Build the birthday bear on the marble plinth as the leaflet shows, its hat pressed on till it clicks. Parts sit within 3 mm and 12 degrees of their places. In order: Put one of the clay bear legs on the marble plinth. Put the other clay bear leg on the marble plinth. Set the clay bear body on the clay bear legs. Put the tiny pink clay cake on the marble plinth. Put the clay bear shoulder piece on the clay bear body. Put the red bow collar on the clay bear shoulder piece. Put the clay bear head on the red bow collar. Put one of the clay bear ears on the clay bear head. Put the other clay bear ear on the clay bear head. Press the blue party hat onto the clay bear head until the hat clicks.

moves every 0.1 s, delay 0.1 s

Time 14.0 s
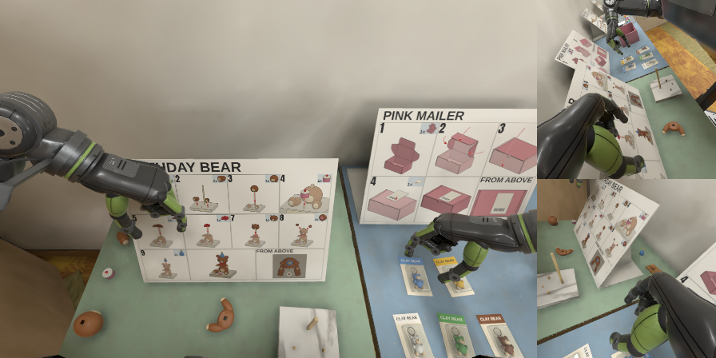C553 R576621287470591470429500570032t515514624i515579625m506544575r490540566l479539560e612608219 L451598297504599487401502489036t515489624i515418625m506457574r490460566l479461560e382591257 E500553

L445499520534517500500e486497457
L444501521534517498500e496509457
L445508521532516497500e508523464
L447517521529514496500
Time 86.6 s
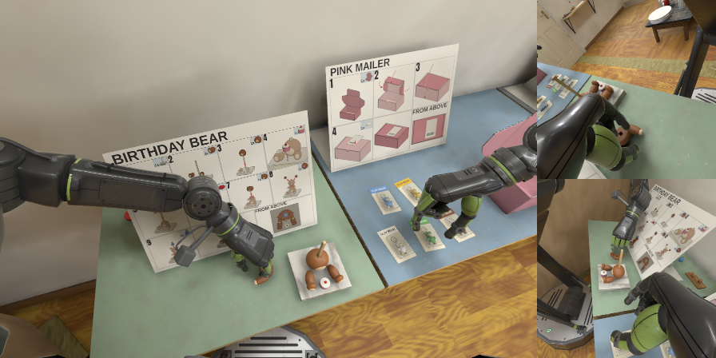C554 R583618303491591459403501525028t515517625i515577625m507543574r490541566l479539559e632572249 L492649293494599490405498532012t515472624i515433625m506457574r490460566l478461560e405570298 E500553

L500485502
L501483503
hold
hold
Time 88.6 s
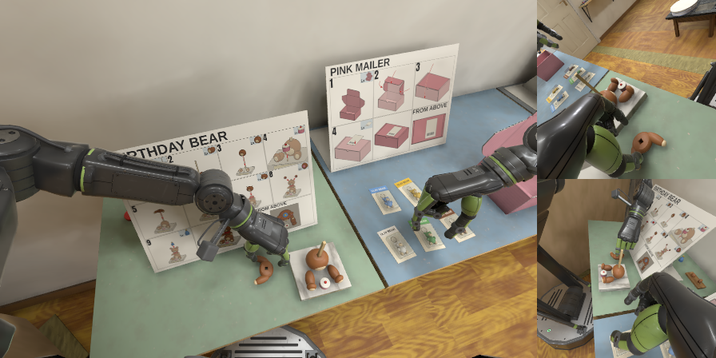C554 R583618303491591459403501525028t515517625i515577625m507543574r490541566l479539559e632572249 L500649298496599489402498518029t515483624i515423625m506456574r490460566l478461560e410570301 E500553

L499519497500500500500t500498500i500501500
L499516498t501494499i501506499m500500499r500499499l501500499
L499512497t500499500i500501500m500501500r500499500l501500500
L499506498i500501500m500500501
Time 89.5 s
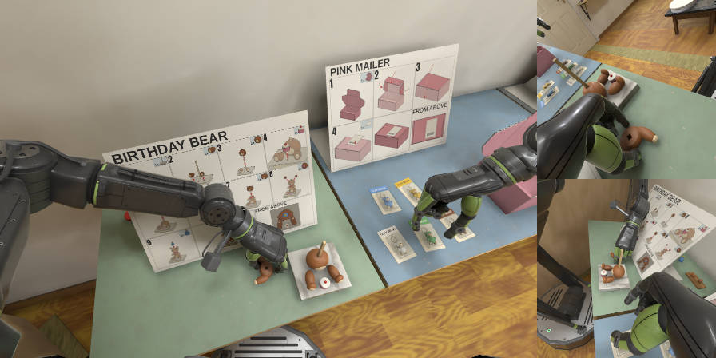C554 R583618303491591459403501525028t515517625i515577625m507543574r490541566l479539559e632572249 L500656297496599490402498518019t515477624i515429625m506457574r490459566l479461560e412574301 E500553

Lt500496500
Li500504500
Lt500497499i500502500
Lt500491498i501507499m500500498r500500498l500500498
Lt501486496i502512497m500500497r500500497
Lt501486497i502513497m500500497l500500497
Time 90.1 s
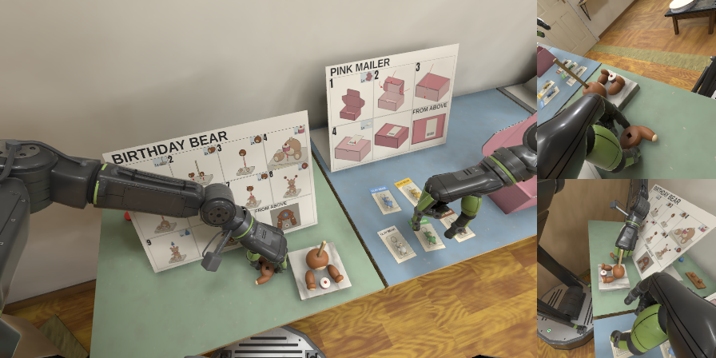C554 R583618303491591459403501525028t515517625i515577625m507543574r490541566l479539559e632572249 L500656297496599490402498518016t515475624i515431625m506457573r491459565l479461559e412574301 E500553

L498497498t501486497i501514497m500500497r499500497
L498489498m500500497r499500497l501500497
L499482499i501514496m500500497r500500497e499487503
L499480499m500500497r500499497l501499498
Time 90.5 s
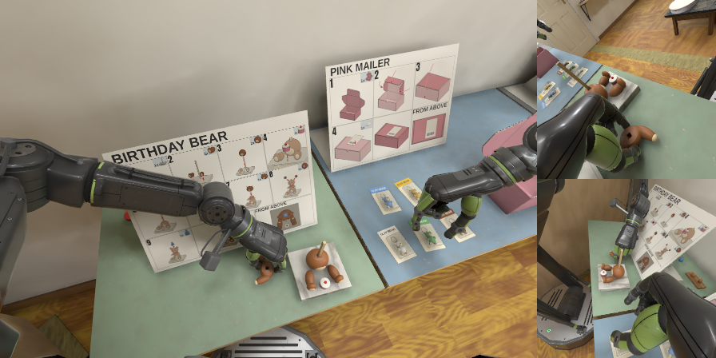C554 R583618303491591459403501525028t515517625i515577625m507543574r490541566l479539559e632572249 L500653297496599489402498518015t515474624i515431625m506456569r490460561l479461555e411573300 E500553

L499485499m500500497r500499497l500500498
hold
L499497499t501485496m500500497r500499498l500500498
hold
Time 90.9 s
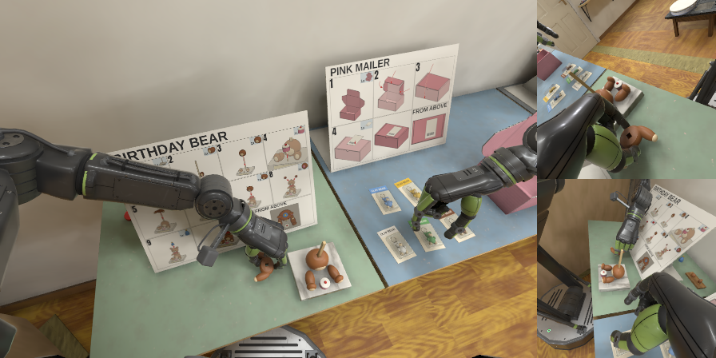C554 R583618303491591459403501525028t515517625i515577625m507543574r490541566l479539559e632572249 L500649297496599489402498518015t515474624i515432625m506456566r490459558l479461553e410569301 E500553

hold
L501484499m500499498r499499499l500499499
L502467499
L503452500
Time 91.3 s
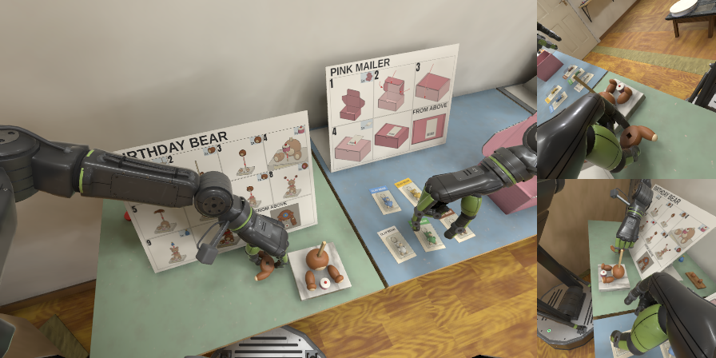C554 R583618303491591459403501525028t515517625i515577625m507543574r490541566l479539559e632572249 L501642297496599489402498518016t515474624i515432625m506456563r490458556l478459551e409566301 E500553

L504444500e497466503
L505440503500496500500
L506443507500491500500
L507454516499479500500
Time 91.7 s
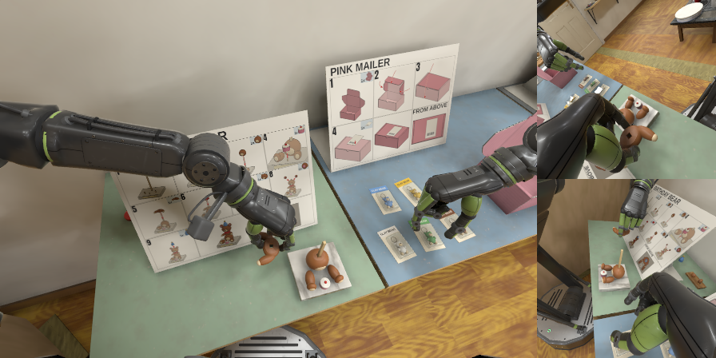C554 R583618303491591459403501525028t515517625i515577625m507543574r490541566l479539559e632572249 L503620298497599490401499513016t515474624i515432625m506455563r489457556l478459551e408554302 E500553

L508467524500468500500
L508482526500463500500
L508493524500461500500e508495503
L510499517500461500500e510511507
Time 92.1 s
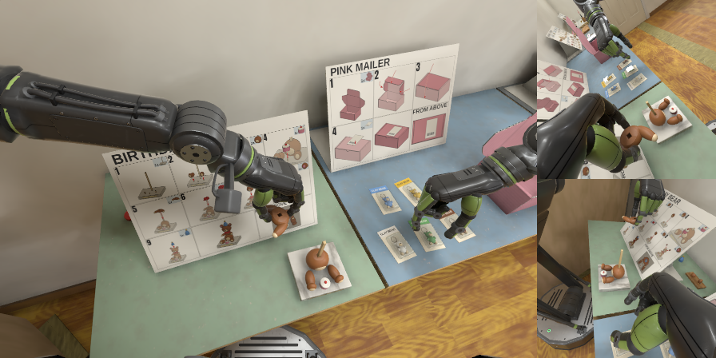C554 R583617303491591459403501525028t515517625i515577625m507543574r490541566l479539559e632572249 L507609310503599490408499461016t515474624i515432625m506455562r489457556l478459551e409543301 E500553

L512500510501460500500
L516500500501459500500
L520499491501459500500
L523500481501460500500
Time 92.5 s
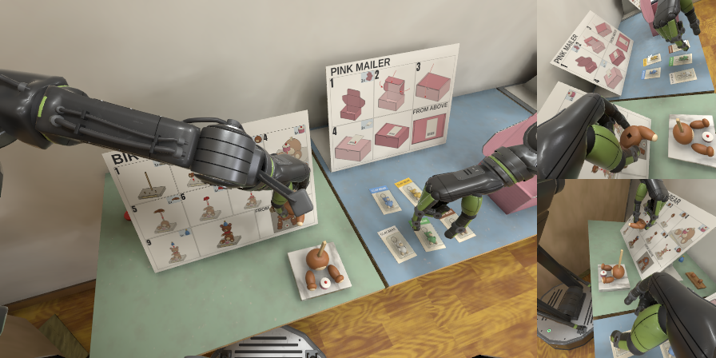C554 R583617303491591459403501525028t515517625i515577625m507543574r490541566l479539559e632572249 L514608311509599494446500416016t515474624i515432625m506455562r489457556l478459551e421548308 E500553

L525501475501460500500
L527508473501462500500
L527516476501466501500t500486497r500499499l500499499e576533500
L519522484501479501500e549543494
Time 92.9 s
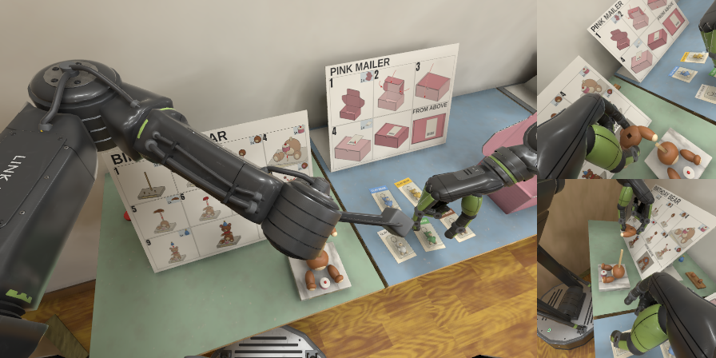C554 R583617303491591459403501525028t515517625i515577625m507543574r490541566l479539559e631572249 L526612302511599501498502400016t515474624i515432625m506455562r490457556l478459551e452557312 E500553

L510523493e520539493
L502518499e504527495
L499512499e501519496
L500506498e501510498
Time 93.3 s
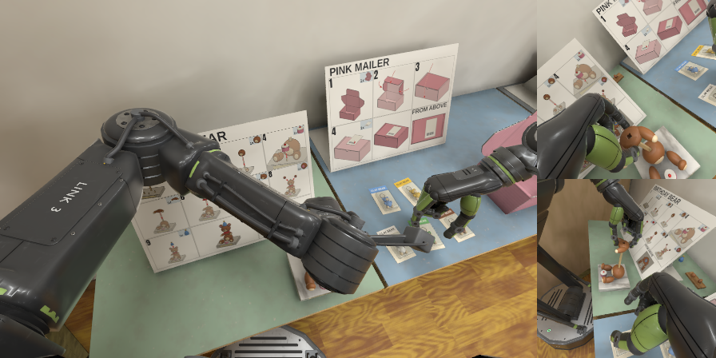C554 R583618303491591459403501525028t515517625i515577625m507543574r490541566l479539559e631572249 L529619301511599503505502400016t515474625i515432625m506455562r490457556l478458550e457568310 E500553

L500502498500500500500
hold
L499499499
hold
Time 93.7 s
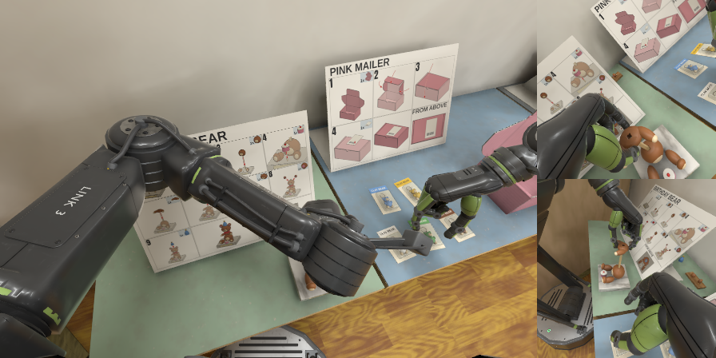C554 R583618303491591459403501525028t515517625i515577625m507543574r490541566l479539559e631572249 L529621300511599502504502400016t515474625i515432625m506455562r490457556l478458550e457571309 E500553

L499499499500500499500
L499499498500499497500e497510498
L499501498e496514497
L499503499e498512497
L499504499e499511497
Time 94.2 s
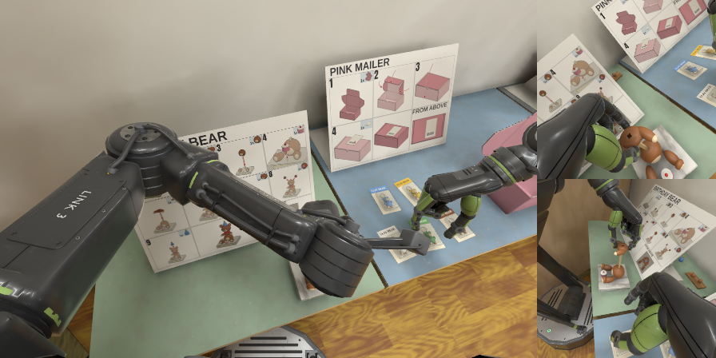C554 R583618303491591459403501525028t515517625i515577625m507543574r490541566l479539559e631572249 L529621300513599502505502400016t515474625i515432625m506455562r490457556l478458550e456574308 E500553

L499504499e499512497
L499504499e498512497
L499506499e499512496
L499497500t502487497i502511498e502495501
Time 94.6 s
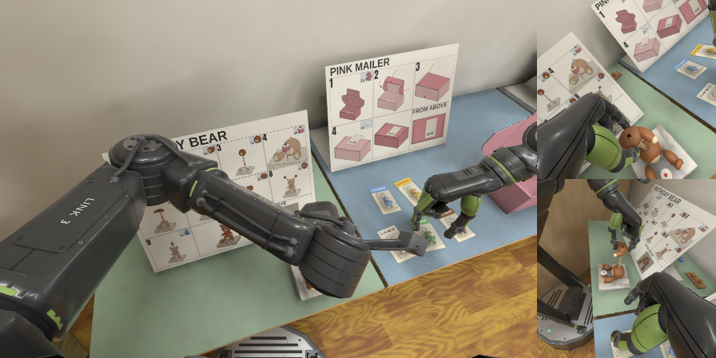C554 R583617303491591459403501525028t515517625i515577625m507543574r490541566l479539559e632572249 L529623300513599502505502400016t514475625i515432625m506455562r490457556l478458550e455580307 E500553

L499493499
hold
hold
hold
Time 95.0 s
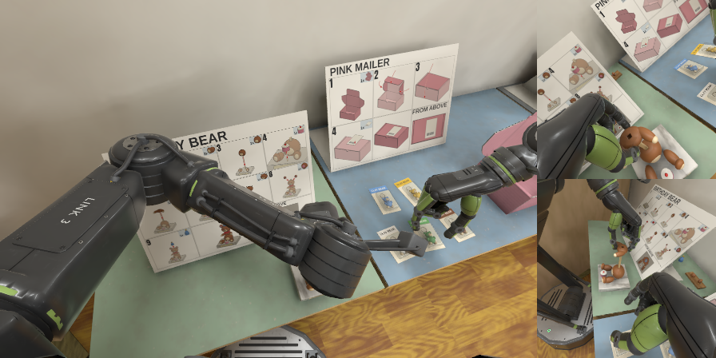C554 R583618303491591459403501525028t515517625i515577625m507543574r490541566l479539559e631572249 L529622300513599502505502400016t514475625i515432625m506455562r490457556l478458550e455578308 E500553

hold
L500505499e499510497
L499512499e497521493
L499517499e496526490
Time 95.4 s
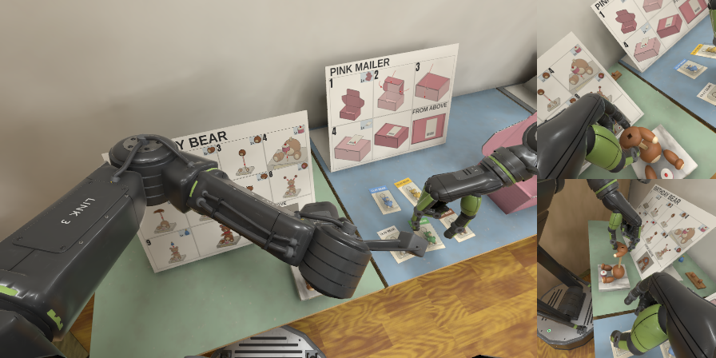C554 R583618303491591459403501525028t515517625i515577625m507543574r490541566l479539559e632572249 L529623300513599502505502400016t514475625i515432625m506455562r490457556l478458550e455579307 E500553

R499499499 L499519500t503486496i502512496e496524490
L499519500e496517492
L499519499i502512497e498510495
L500519499e500502499
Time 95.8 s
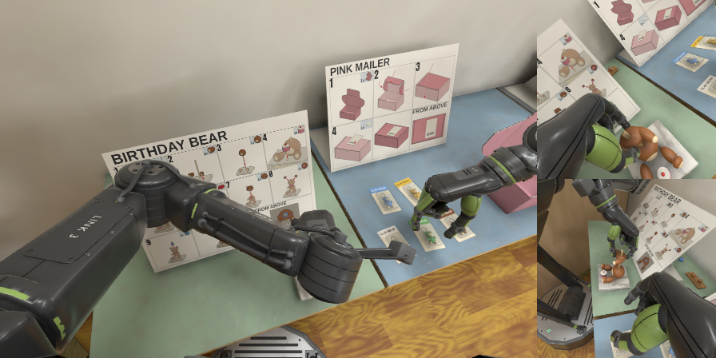C554 R583618303491591459403501525028t515517625i515577625m507543574r490541566l479539559e632572249 L529632300513599502505502400016t515475624i515432625m506455562r490457556l478458550e453589303 E500553

L500519499e500501500
L500514499
L500510499
L500505499
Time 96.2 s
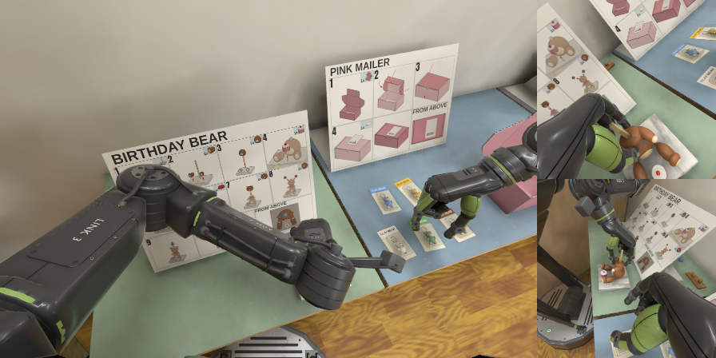C554 R583618303491591459403501525028t515517625i515577625m507543574r490541566l479539559e632572249 L529639300513599503505502400016t515475624i516432625m506455562r490457556l478458550e453590302 E500553

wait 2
Lt502489498i501510498
Lt500496499i500503499
Lt500501500i500499500
Lt500503500i500497500
L499499499t501505500i501495500
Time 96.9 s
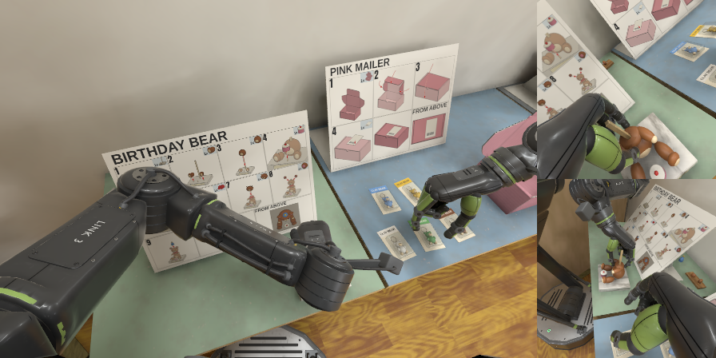C554 R583618303491591459403501525028t515517625i515577625m507543574r490541566l479539559e632572249 L529640300513599503505502400018t514476624i515430625m506455562r490457556l478458550e453591302 E500553

Lt501507500i500494500m500501505r500502504l501502504
Lt501505500i500496500m500502507l500501503
Lt500502500m500501509r500502507l501502505
L499497499m500500506r500500504
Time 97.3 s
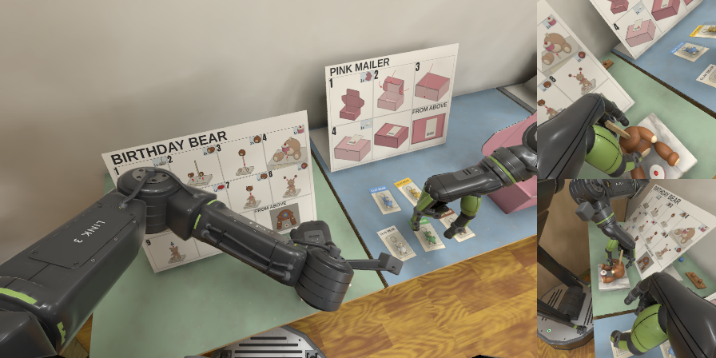C554 R583618303491591459403501525028t515517625i515577625m507543574r490541566l479539559e631572249 L529640300513599503505502400027t515482624i515424625m506457570r490459560l478460554e453591302 E500553

L498490499m500499504r500500504
L495480499500501500500t500501500i500498500l500500502
L486473500497502500500r500500502
L476470502494503499500m500500501r500500502l500500502
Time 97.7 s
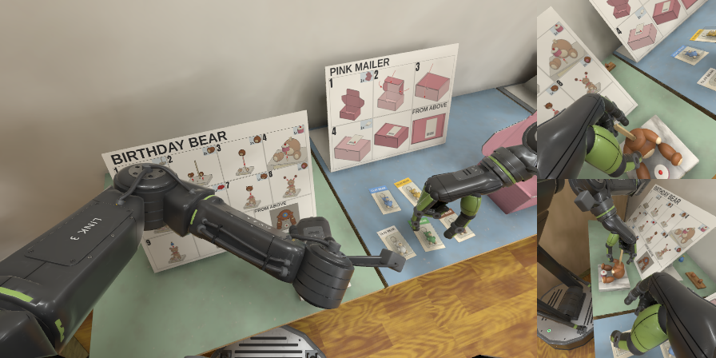C554 R583618303491591459403501525028t515517625i515577625m507543574r490541566l479539559e631572249 L527633300513599500504500400028t515483624i515423625m506456573r490459564l478461557e450588304 E500553

L460473505489505498500t500501500e449483506
L446478507485507497500r500501501l501500502e430481499
L440481508483508497500e420480490
L440482507483508498500e424479481
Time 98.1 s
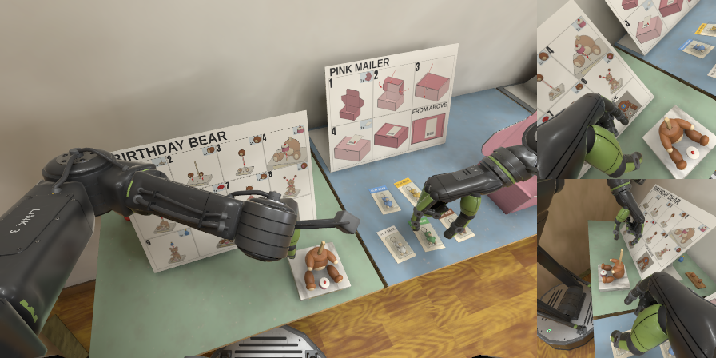C554 R583618303491591459403501525028t515517625i515577625m507543574r490541566l479539559e632572249 L507623302516597480495480402029t515484624i515423625m506456574r490460566l479461560e422581303 E500553

L441482506484507499500e431476475
L442483505485506499500e439477469
L442483504488505500500
L440484502490504500500
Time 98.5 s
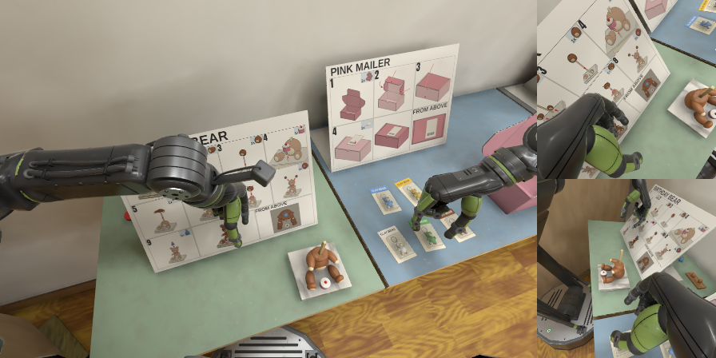C554 R583618303491591459403501525028t515517625i515577625m507543574r490541566l479539559e632572249 L485617303515590460487462409029t515484624i515423625m506456574r490460566l479461560e401573294 E500553

L440486499493504500500
L440486498495503500500
L439487496498502500500
L439488494
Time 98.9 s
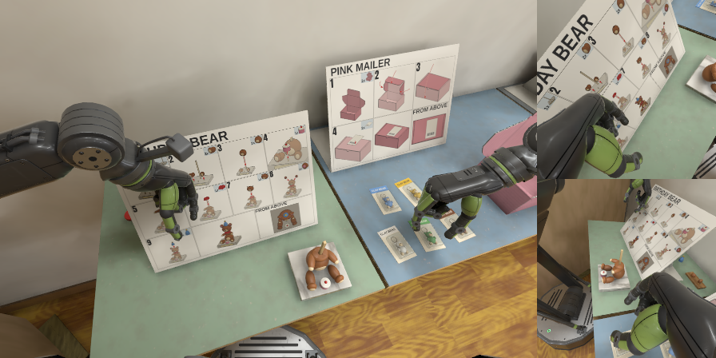C554 R583618303491591459403501525028t515517625i515577625m507543574r490541566l479539559e632572249 L459611303513586451482453413029t515484624i515423625m506456574r490460566l479461560e381565274 E500553

L440489492503500500500
L440489492505499500500
L440491493505499499500
L440496497506499499500
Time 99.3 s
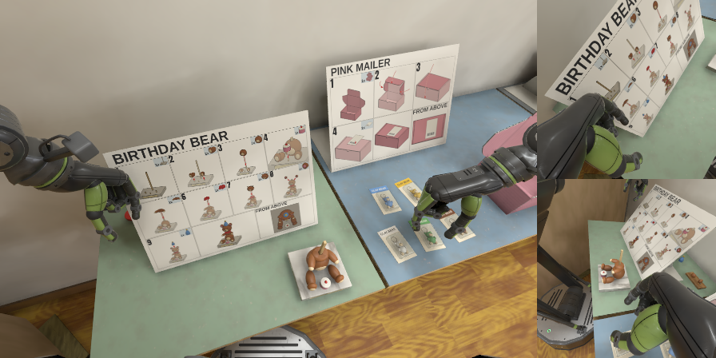C554 R583618303491591459403501525028t515517625i515577625m507543574r490541566l479539559e632572249 L433606300514588456483458411029t515484624i515423625m506456574r490460566l479461560e369557248 E500553

L443506505509499500500
L448516513511499500500
L460528523512499499500
L474538532512499499500
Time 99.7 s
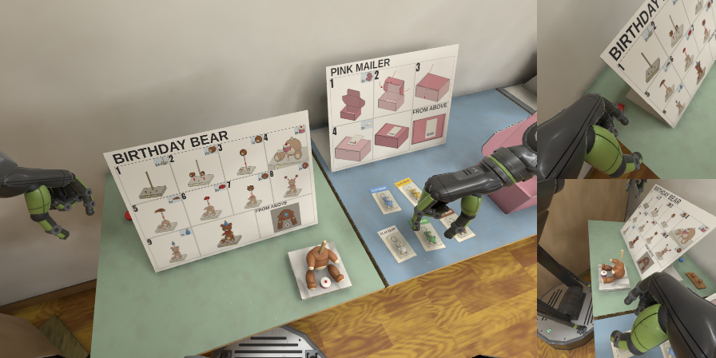C553 R583618304491591459403501525028t515517625i515577625m507543574r490541566l479539559e632572250 L408613306516594470484473405029t515484624i515423625m506456574r490460566l479461560e368549228 E500553

L487544536512499500500
L496545538512499500500
L501545537512499500500
L503543535512499500500
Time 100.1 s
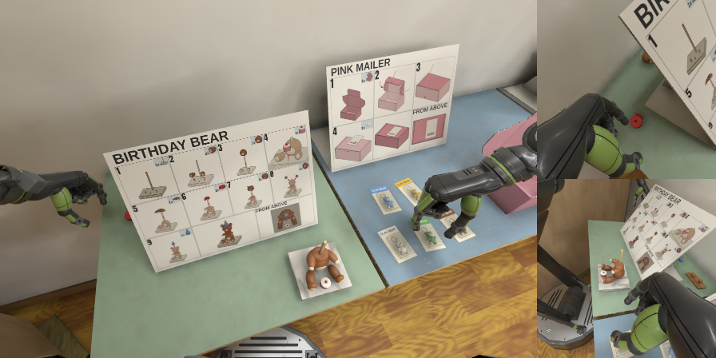C554 R583618303491591459403501525028t515517625i515577625m507543574r490541566l479539559e632572249 L404630320517597484485487402029t515484624i515423625m506456574r490460566l479461560e368553234 E500553

L504534527509499500500
L504524519507499500500
L503515512505499500500
L502509507e502504510
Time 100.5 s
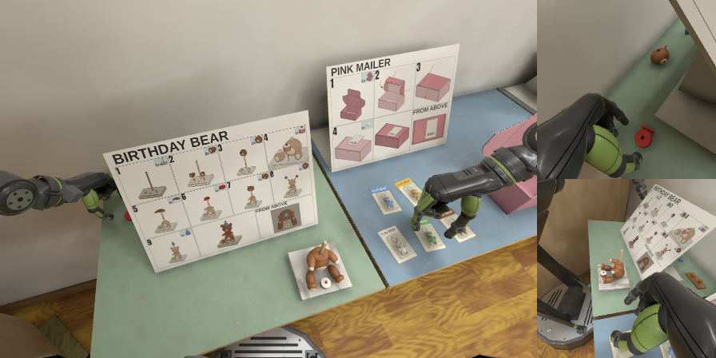C554 R583618303491591459403501525028t515517625i515577625m507543574r490541566l479539559e632572249 L405644332517599497486499401029t515484624i515423625m506456574r490460566l479461560e369562245 E500553

L501504503501500500500
hold
hold
hold
hold
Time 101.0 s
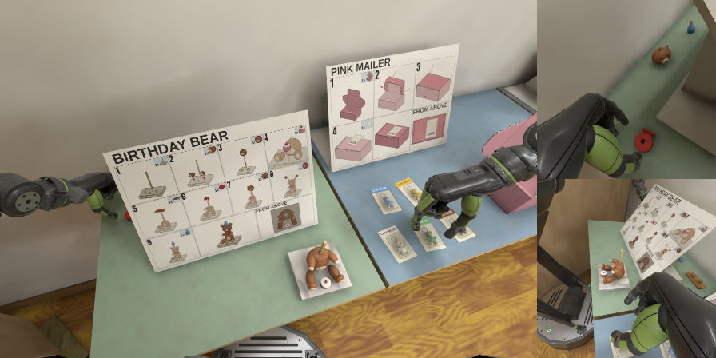C554 R583617303491591459403501525028t515517625i515577625m507543574r490541566l479539559e632572249 L405645333517599497486500401029t515484624i515423625m506456574r490460566l479461560e370562247 E500553

hold
hold
L501498499
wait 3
L502508499
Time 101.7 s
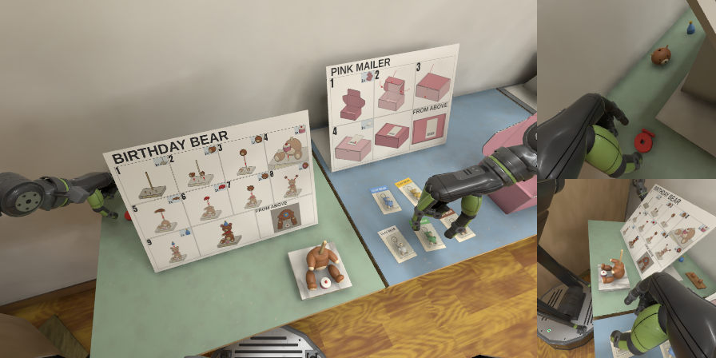C554 R583617303491591459403501525028t515517625i515577625m507543574r490541566l479539559e632572249 L405645333517599497486500401029t515484624i515423625m506456574r490460566l479461560e370562247 E500553

L504517499
L505520499
L503518499
L503515499501501500500t500495500i500504500m500500499l500500499
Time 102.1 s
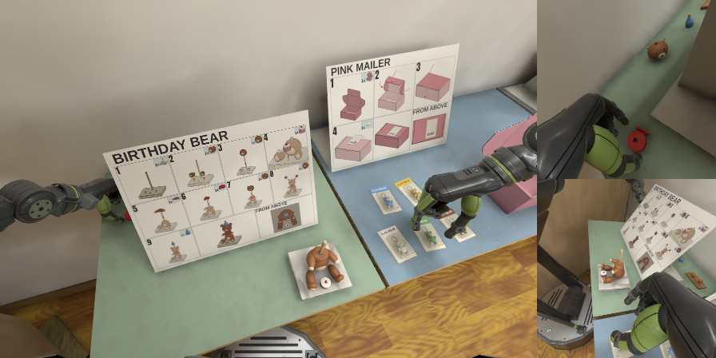C554 R583617303491591459403501525028t515517625i515577625m507543574r490541566l479539559e632572249 L407652333517599497486500401029t515484624i515423625m506456574r490460566l479461560e371565250 E500553

L502513498t500498500i500502500m499500500l500500499
Lt500495500i500504500
L500501499t500501500i499500500m500500501l500500501
Lt500491500i500509500
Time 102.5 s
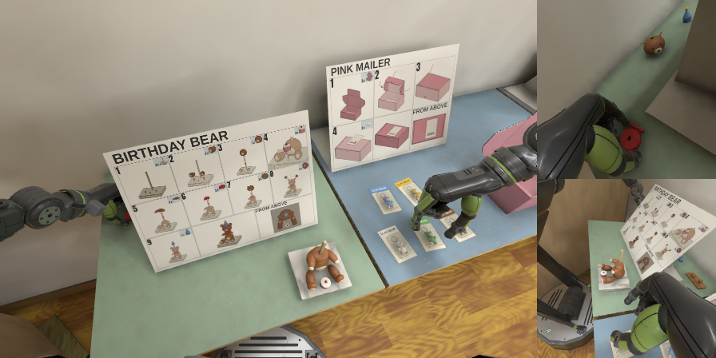C553 R583617303491591459403501525028t515517625i515577625m507543574r490541566l479539559e632572250 L407656333517599498485500401025t515481624i515426625m506457574r490460566l479461559e371567251 E500553

Lt500497500i500503500m501500500l501500500
Lt501490499i501508499m500500497r500500498l500500498
Lt501485497i501512497r500500497l501500497
L500497499t501484497i501513497m500500497r500500497
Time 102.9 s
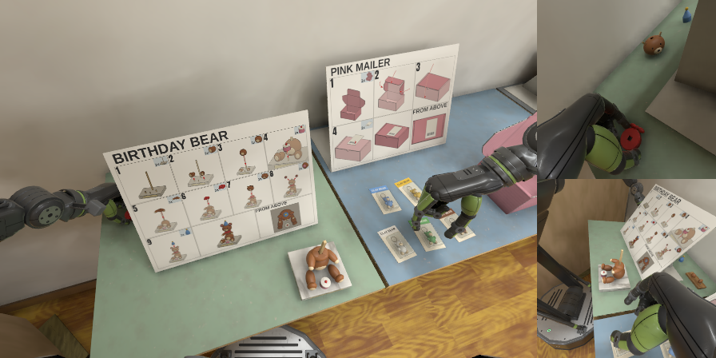C553 R583617303491591459403501525028t515517625i515577625m507543574r490541566l479539559e632572250 L407656333517599497485500401018t515477624i515432625m506457572r490460564l479461558e371567251 E500553

L500489499m500500497r500500497l501499497
L499482500i502513497m500500497r500500497
L500480499t501486497m500500497r500500497l500500498
L500484499m500500497r500499497l500500498
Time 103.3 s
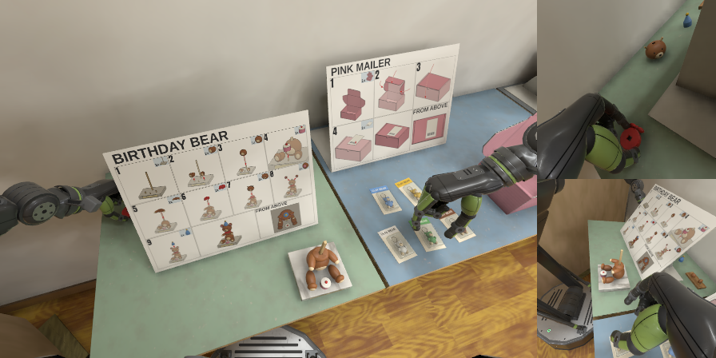C554 R583617303491591459403501525028t515517625i515577625m507543574r490541566l479539559e632572249 L407651333517599498485500401017t515476624i515432625m506456569r490460561l479460555e371565249 E500553

Lm500500497l500500498
hold
Lm500500497r500499498l500499498
L501499499
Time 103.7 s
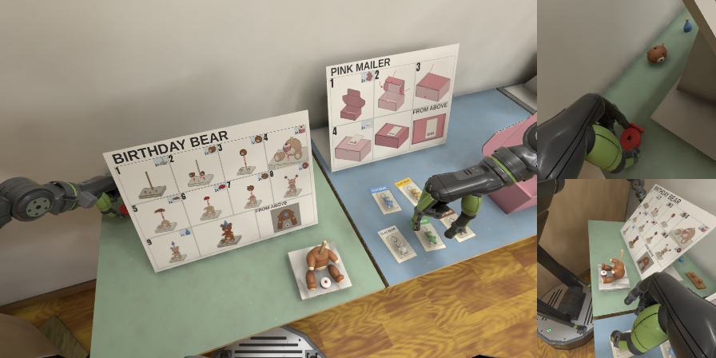C554 R583617303491591459403501525028t515517625i515577625m507543574r490541566l479539559e632572249 L407648333517599498485500401017t515476624i516432625m506456565r490459558l479460553e370564248 E500553

hold
Lm500499499r500499499l500499499
L500491499500502500500
L499476500500506500500
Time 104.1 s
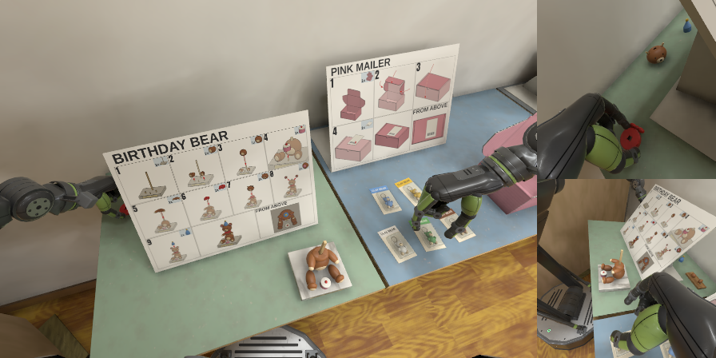C554 R583617303491591459403501525028t515517625i515577625m507543574r490541566l479539559e632572249 L408648333517599498485500401017t515476624i516432625m506456563r490458557l478459551e370564248 E500553

L499459500500511500500
L499447499500515500500
L499440498500517499500
L499438498500518499500
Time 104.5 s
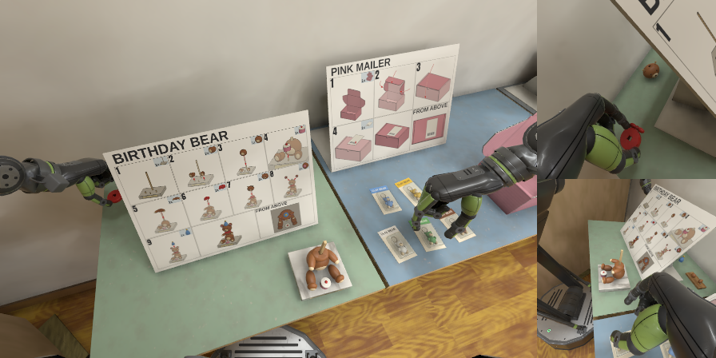C554 R583617303491591459403501525028t515517625i515577625m507543574r490541566l479539559e632572249 L407627333516599494465500406018t515476624i516432625m506455563r490458556l478458551e369558244 E500553

L500439494500520499500
L503441488499523499500
L506446478499527500500
L510454465499531500500
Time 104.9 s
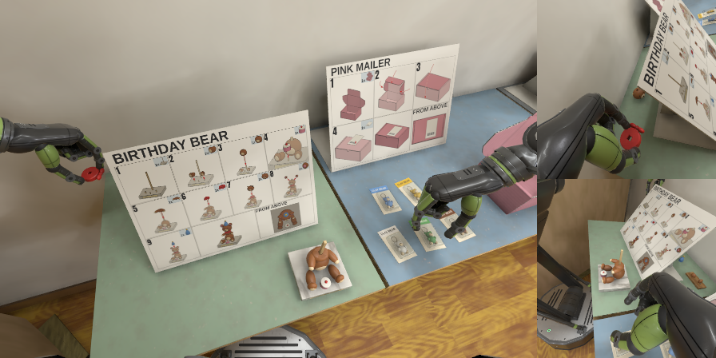C554 R583617303491591459403501525028t515517625i515577625m507543574r490541566l479539559e632572249 L408602328514598489436500423018t515476624i516432625m506455563r490458556l478458551e368555242 E500553

L515470454499533500500
L520485447499533499500
L527496448499531499500
L537503454498528500500
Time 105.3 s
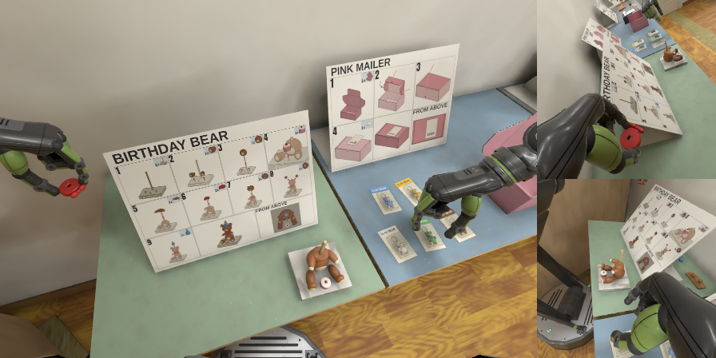C553 R583617303491591459403501525028t515517625i515577625m507543574r490541566l479539559e632572249 L416594307507598484408501461018t515476624i516432625m506455563r490458556l478458551e368552237 E500553

L547507464498524500500
L554510476499520500500
L558512486499516500500e505510537
L558512494499512500500e509509546
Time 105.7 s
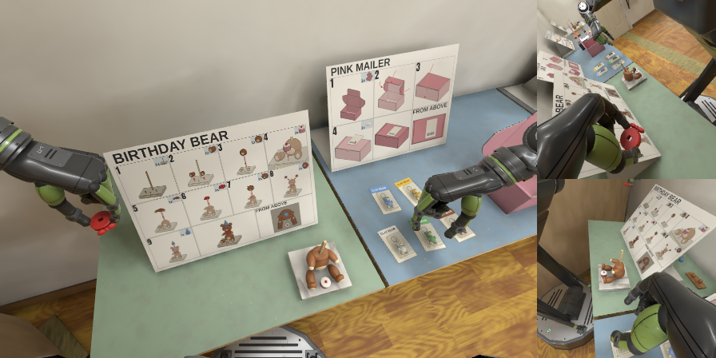C553 R583618303491591459403501525028t515517625i515577625m507543574r490541566l479539559e632572250 L438598296501598481400499491018t515476624i516432625m506455563r490458556l478458551e369556247 E500553

L559511499500509499500e515513551
L559512500500508499500e522518555
L559512501500507499500e527516555
L559512501500508500500e533514556
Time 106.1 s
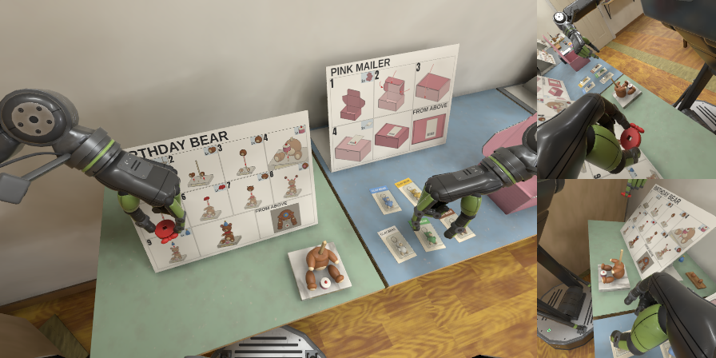C554 R583618303491591459403501525028t515517625i515577625m507543574r490541566l479539559e632572249 L464603297499598480400499504018t515476624i516432625m506455563r490458556l478458551e377562270 E500553

L559512501500508500500e539514554
L559512502501507499500e545513550
L559512502501507499500
L559511502501508499500
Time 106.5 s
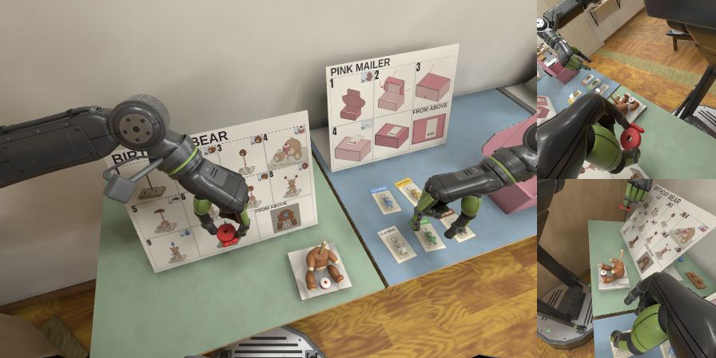C554 R583618303491591459403501525028t515517625i515577625m507543574r490541566l479539559e632572249 L486608298496598481401499515018t515476624i516432625m506455563r490458556l478458551e390566287 E500553

L558511501500508499500
L558512502500508500500
L557512502501507500500e559507524
L555511502501507499500e558505518
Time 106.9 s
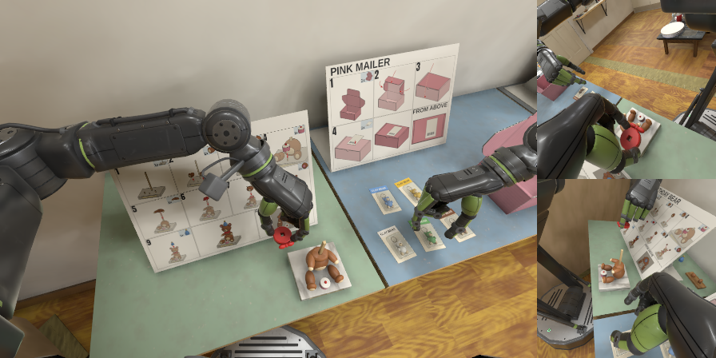C554 R583617303491591459403501525028t515517625i515577625m507543574r490541566l479539559e632572249 L514614299493598481404498528018t515476624i516432625m506455563r490458556l478458551e421572305 E500553

L546511502501506499500
L534510501500504499500
L520509500500502499500
L507509500501501499500
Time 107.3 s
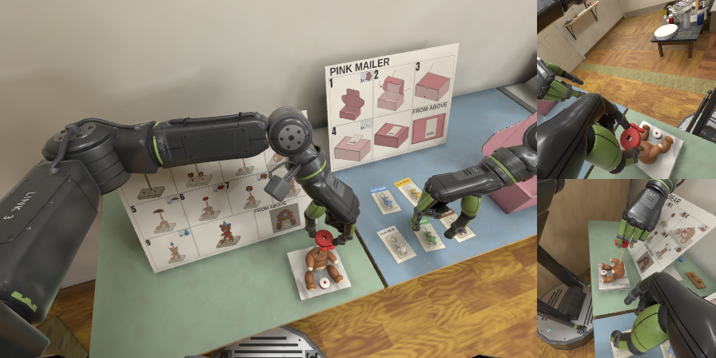C554 R583618303491591459403501525028t515517625i515577625m507543574r490541566l479539559e631572249 L530619300492598482406498535018t515476624i516432625m506455563r490458556l478458551e437574308 E500553

L501507500
Lt502486497i501512497r499499499
hold
hold
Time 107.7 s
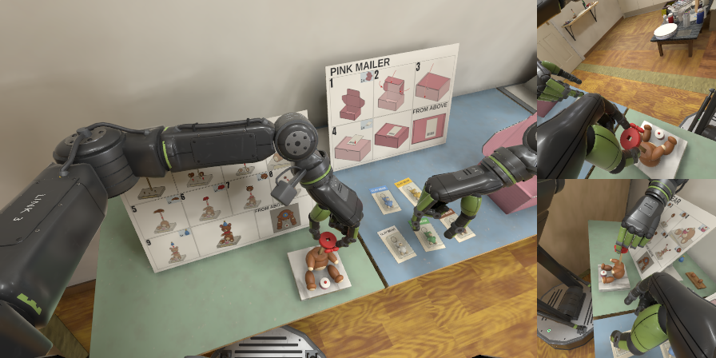C554 R583617303491591459403501525028t515517625i515577625m507543574r490541566l479539559e632572249 L531621300492598483406499535018t515476624i515432625m506455563r490457556l478458551e438575308 E500553

hold
hold
L498499499
hold
L498499499
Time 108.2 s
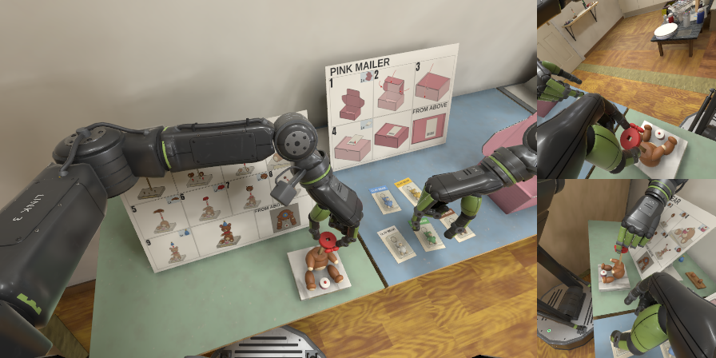C554 R583617303491591459403501525028t515517625i515577625m507543574r490541566l479539559e632572249 L531621300492598483406499535018t515476624i515432625m506455563r490457556l478458551e438575308 E500553

hold
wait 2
L497499499
L496499498499501499500
L496501498
